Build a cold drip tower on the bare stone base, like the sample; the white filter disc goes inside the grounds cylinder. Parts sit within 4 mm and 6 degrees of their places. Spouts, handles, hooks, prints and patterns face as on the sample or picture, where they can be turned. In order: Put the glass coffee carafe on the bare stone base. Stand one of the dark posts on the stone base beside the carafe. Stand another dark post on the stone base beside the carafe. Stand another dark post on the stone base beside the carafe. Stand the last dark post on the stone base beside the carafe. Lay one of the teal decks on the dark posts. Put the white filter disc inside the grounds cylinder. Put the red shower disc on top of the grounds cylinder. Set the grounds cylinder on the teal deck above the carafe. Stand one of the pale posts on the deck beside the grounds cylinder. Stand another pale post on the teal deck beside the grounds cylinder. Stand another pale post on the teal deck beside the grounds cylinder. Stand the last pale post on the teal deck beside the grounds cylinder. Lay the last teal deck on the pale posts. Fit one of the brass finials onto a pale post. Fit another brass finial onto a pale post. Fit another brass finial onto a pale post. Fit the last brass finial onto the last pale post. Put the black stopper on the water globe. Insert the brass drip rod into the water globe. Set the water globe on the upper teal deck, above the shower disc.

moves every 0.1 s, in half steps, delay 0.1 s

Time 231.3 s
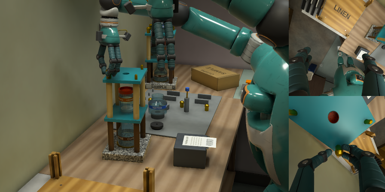C520 R468594573494599487560493420025t500478645i512521646m488521646e531554624 L508559481501600500485501599126t500575645i512426647m488426647e568534452

Ri500498500
Rm500497500
hold
R500490500
R500468500
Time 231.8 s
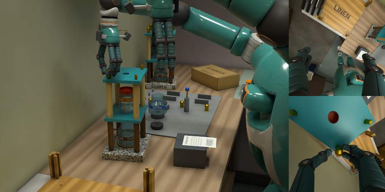C520 R468594573494599487560493420025t500479645i512521647m488521647e531554624 L508559481501600500485501599126t500575645i512426647m488426647e568534452

R501452503
R505444509
R511454529500498500500
R517472557503496499500
R521496581503494499500
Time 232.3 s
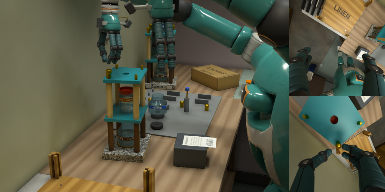C520 R469584575494599486560493421025t500479645i512521647m488520647e533549622 L508559481501600500485501599126t500575645i512426647m488426647e568534452

R527516594503494499500
R529530600503494499500
R529536600503496499500
R528542597503496497500
R528544595505494498500e546514570
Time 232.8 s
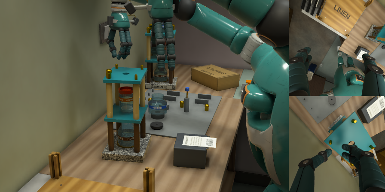C520 R477587600495599489564494424025t500479645i512521647m488520647e541552643 L508559481501600500485500599126t500575645i512426647m488426647e567534452

R527548594504494500500
R527548594503494499500
R527550593503494499500
R526552592503494499500
R526554592503496497500
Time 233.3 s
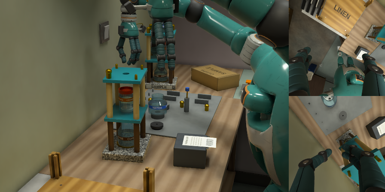C520 R485600626496600492568496427025t500479645i512521647m488520647e554557661 L508559481501600500485500599126t500575645i512426647m488426647e567534452

R526554590503496497500
R526556590503494499500
R525558589503494499500
R525560587504496500500
R525560587504496500500
